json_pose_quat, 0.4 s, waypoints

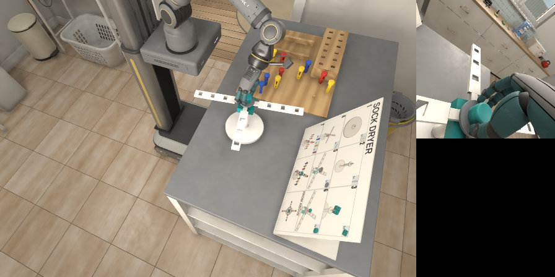R 456 -267 1042, 0 0 -100, -37 -93 0, 30, tips 9 15 104, 20 58 106, 3 58 106. Base. Camera 595 -787 1717, -26 43 -87, 91 40 -7
{"arm": {"position": [0.456, -0.267, 1.042], "rotation": [0.001, 0.982, -0.188, 0.001], "gripper": 0.030, "thumb": [0.009, 0.015, 0.104], "index": [0.020, 0.058, 0.106], "middle": [0.003, 0.058, 0.106]}, "base": [0.000, 0.000, 0.000]}

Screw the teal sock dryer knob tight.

{"arm": {"position": [0.454, -0.266, 1.042], "rotation": [0.000, 0.972, 0.236, 0.000], "gripper": 0.024, "thumb": [0.013, 0.019, 0.105], "index": [0.018, 0.054, 0.106], "middle": [0.004, 0.058, 0.106]}}
